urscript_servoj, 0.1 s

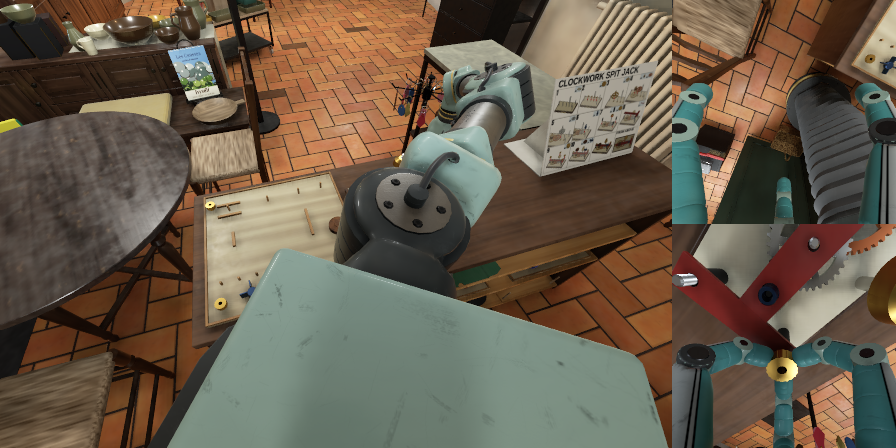R joints 97 111 -132 41 -85 77 120, -24 -824 82, -1 0 -100, 81 -59 0, 20, tips 0 -20 131, 16 8 131, -15 8 131. L joints 112 20 -94 91 -107 114 -56, 488 57 375, 0 0 -100, 0 -100 0, 142, tips 0 82 147, 71 -41 147, -71 -41 147. Torso joints 392. Base. Head -71 53. Camera 48 -72 658, 19 -57 -80, -95 -33 0
servoj([1.6883, 1.9362, -2.3046, 0.7199, -1.4869, 1.3439, 2.0916]) # right
rq_move(219) # right
set_thumb([0.000, -0.020, 0.131]) # right
set_index([0.016, 0.008, 0.131]) # right
set_middle([-0.015, 0.008, 0.131]) # right
servoj([1.9489, 0.3446, -1.6322, 1.5900, -1.8748, 1.9977, -0.9848]) # left
rq_move(0) # left
set_thumb([0.000, 0.082, 0.147]) # left
set_index([0.071, -0.041, 0.147]) # left
set_middle([-0.071, -0.041, 0.147]) # left
set_torso([0.392])
set_base([0.000, 0.000, 0.0000])
set_head([-1.2390, 0.9249])

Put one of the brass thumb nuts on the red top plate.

servoj([1.7060, 1.9368, -2.3201, 0.7084, -1.4823, 1.3397, 2.6849]) # right
rq_move(246) # right
set_thumb([0.000, -0.012, 0.127]) # right
set_index([0.007, 0.003, 0.125]) # right
set_middle([-0.007, 0.002, 0.127]) # right
servoj([1.9484, 0.3431, -1.6322, 1.5899, -1.8752, 1.9974, -0.9836]) # left
set_base([0.000, 0.000, 0.0001])
